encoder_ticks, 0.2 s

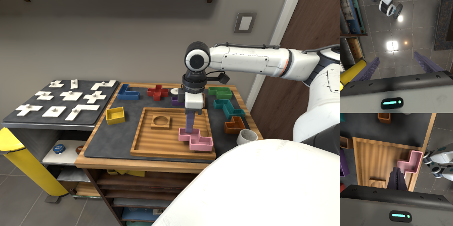R joints 108 88 -106 121 91 -91 -5, 343 -403 76, 0 0 -100, -63 78 0, 2. L joints 11 112 -12 122 -72 79 -111, 323 417 127, 0 0 -100, -68 73 0, 128. Torso joints 360. Base. Head -48 40. Camera 127 -63 479, 52 -57 -64, -74 -67 0
3278,3049,838,3428,3087,1013,1986,2,2174,3318,1913,3439,1231,2943,788,128,360,0,0,2048,1505,2502

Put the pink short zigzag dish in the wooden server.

3278,3051,839,3429,3086,1014,1979,0,2174,3318,1913,3439,1231,2943,789,128,360,0,0,2048,1507,2502
